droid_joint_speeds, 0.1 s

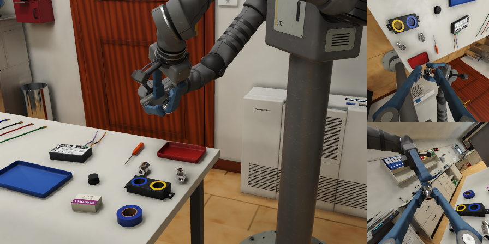R joints 41 -4 -39 56 -71 60 -85, 600 230 186, 8 98 19, 89 1 -46, 25. L joints 112 -11 129 71 38 115 116, 614 269 218, -4 -54 -84, 40 -78 48, 36. Camera 857 1177 549, -28 -88 -39, -95 31 -3

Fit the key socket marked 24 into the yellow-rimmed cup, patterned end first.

[0.00, -0.01, 0.00, -0.01, 0.00, 0.00, 0.00, 1.00, -0.03, -0.04, 0.00, 0.05, 0.06, -0.03, -0.01, 0.71]
